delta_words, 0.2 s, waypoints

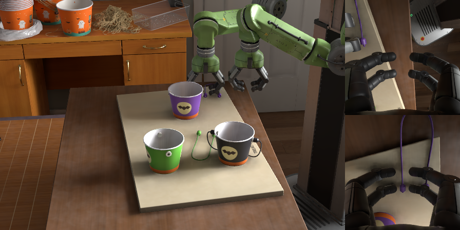R 102 902 1782, 1 100 5, 100 -1 -5, 22, tips 18 -19 131, 18 19 130, -18 19 130, -18 -19 130. L 238 858 1719, 1 100 6, 100 0 -7, 22, tips 19 19 130, 18 -19 131, -18 -19 130, -18 19 131. Base. Camera 924, -1 49 87, 100 1 0

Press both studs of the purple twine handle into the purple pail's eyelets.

R down 7 tipaway 0t500501500i500500501m500500500r500500500 Lt500499500i500500500m500501500r500499500 B500500500
